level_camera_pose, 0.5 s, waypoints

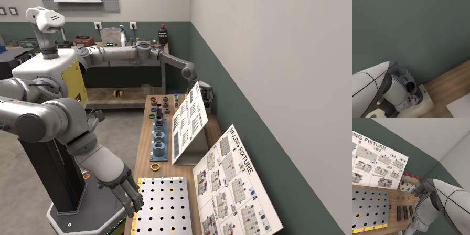R -143 441 323, 0 100 0, 86 0 -51, 104, tips 9 -10 133, 25 112 135, 7 113 135, -11 113 131. L 204 647 1183, 8 97 -21, -100 8 -3, 22, tips 15 -31 134, 26 -69 136, 7 -71 135, -11 -65 132. Base. Camera 735, 0 55 84, 100 0 0
R464610331500600500586500449104t500500500i500500500m500500500r500500500 L551662546508597479400508497022t500500500i500500500m500500500r500500500 B500500500

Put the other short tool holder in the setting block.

L551657546508597479400508497008t503466486i496521492m500512496
